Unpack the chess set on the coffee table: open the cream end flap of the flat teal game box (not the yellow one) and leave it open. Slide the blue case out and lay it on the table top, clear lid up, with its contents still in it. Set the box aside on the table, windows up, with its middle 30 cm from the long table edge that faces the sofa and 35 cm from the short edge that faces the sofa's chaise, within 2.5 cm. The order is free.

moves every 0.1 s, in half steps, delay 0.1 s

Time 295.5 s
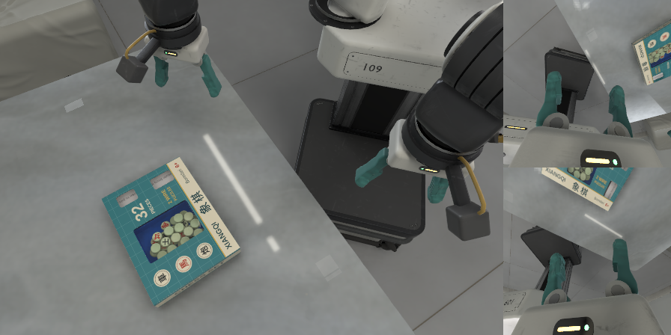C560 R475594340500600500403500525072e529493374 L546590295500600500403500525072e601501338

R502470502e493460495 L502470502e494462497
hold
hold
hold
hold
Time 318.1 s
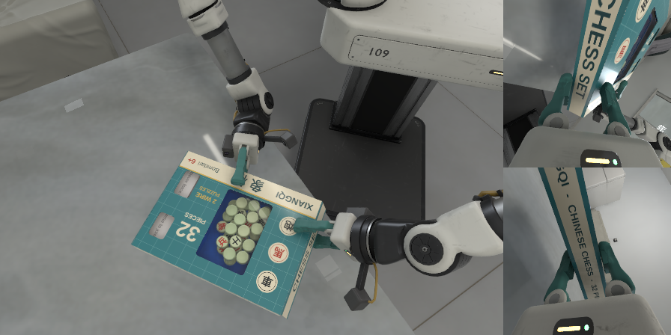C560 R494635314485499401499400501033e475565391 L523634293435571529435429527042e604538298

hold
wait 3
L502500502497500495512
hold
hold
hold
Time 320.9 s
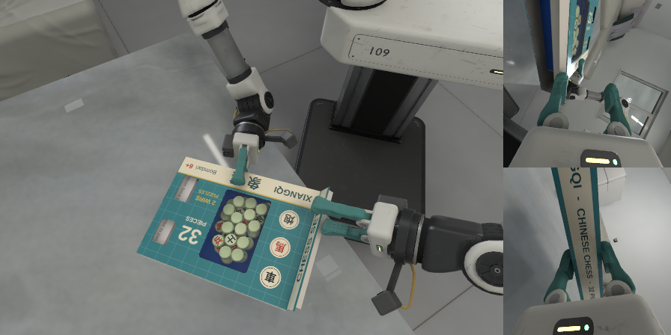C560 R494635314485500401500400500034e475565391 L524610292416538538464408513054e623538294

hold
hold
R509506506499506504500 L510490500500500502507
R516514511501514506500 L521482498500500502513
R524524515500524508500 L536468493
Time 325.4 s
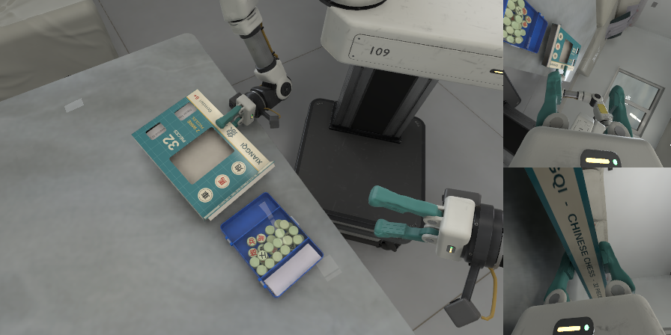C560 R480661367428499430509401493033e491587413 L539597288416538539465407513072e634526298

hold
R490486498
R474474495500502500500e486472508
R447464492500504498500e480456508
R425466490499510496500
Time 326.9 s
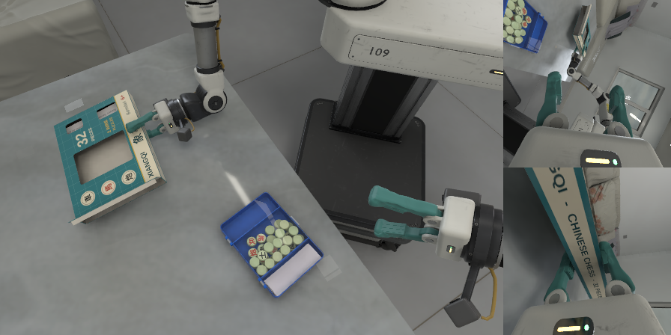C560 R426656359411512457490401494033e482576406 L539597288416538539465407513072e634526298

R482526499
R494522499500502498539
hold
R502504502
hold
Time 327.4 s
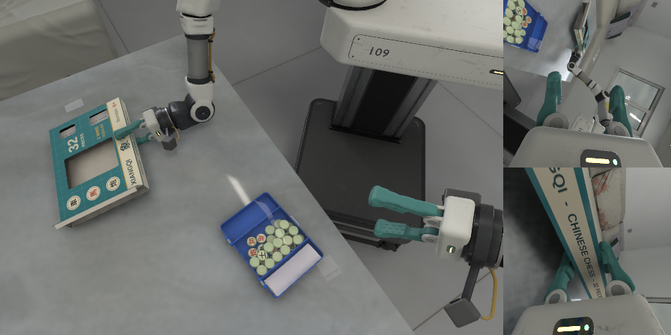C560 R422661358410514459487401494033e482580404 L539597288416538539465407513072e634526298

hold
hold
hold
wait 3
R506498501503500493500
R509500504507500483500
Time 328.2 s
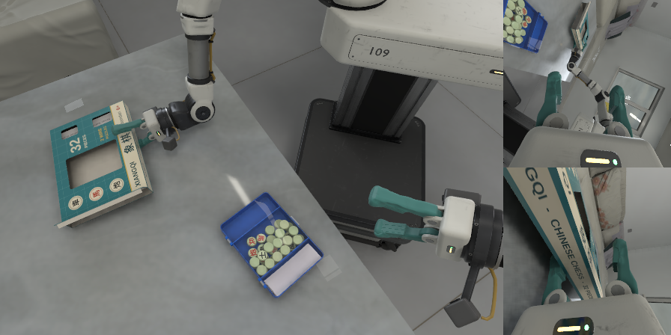C560 R422661359410514459487401494072e482579404 L539597288416538539465407513072e634526298

R511500506513500474500
R515500507514500468500e489446516
R521500508514500470500
R528500512511500476500
R536500515507500485500
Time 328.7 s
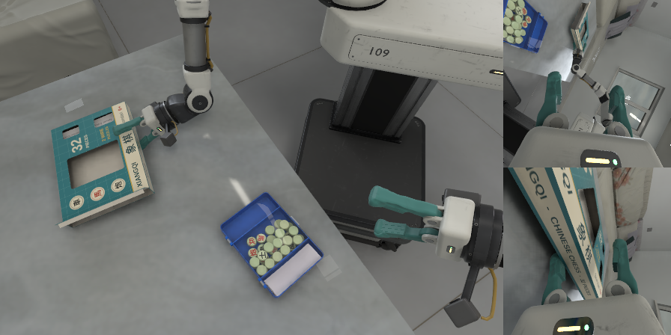C560 R426662360415537462466407484072e480568407 L539597288416538539465407513072e634526298

R541496518
R545486519
R545468519
R544438517e508446532
R541412518e511424537
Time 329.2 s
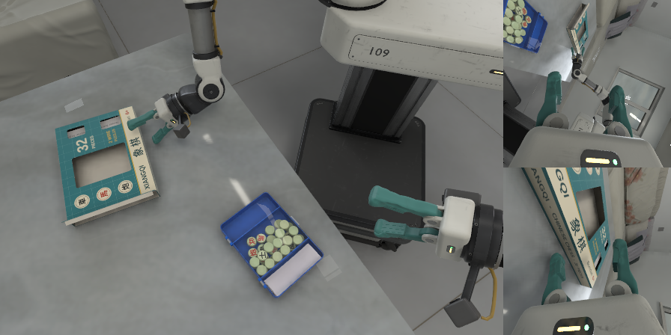C560 R436658364417542463462409483072e481561412 L539597288416538539465407513072e634526298

R536408515e513416529
R528424512e513434519
R517454505
hold
hold
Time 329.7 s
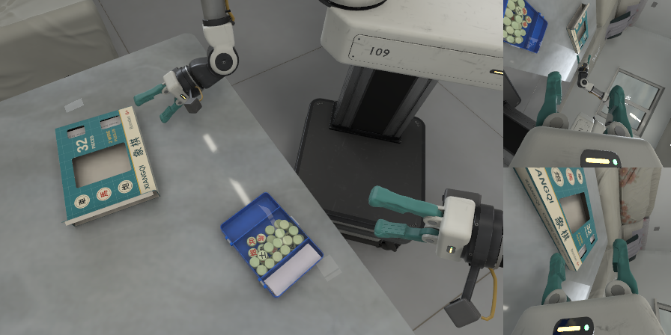C560 R443642367417542463461409482072e483547416 L539597288416538539465407513072e634526298

hold
hold
hold
hold
hold
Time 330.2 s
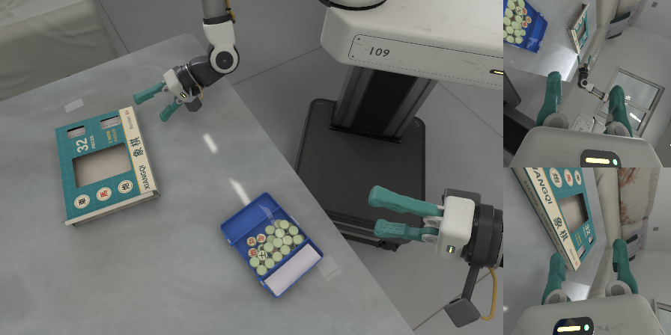C560 R442642367417542463462409483072e483548416 L539597288416538539465407513072e634526298

hold
hold
hold
hold
hold
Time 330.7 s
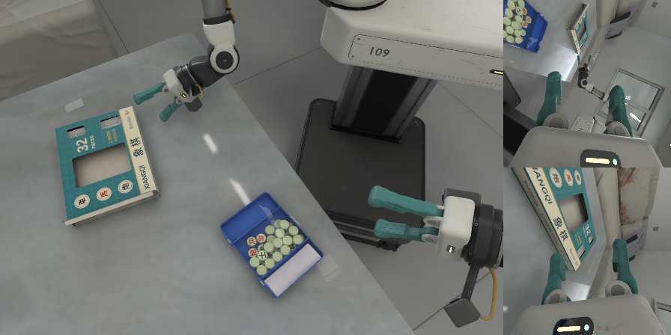C560 R442642367417542463462409483072e483548416 L539597288416538539465407513072e634526298

done
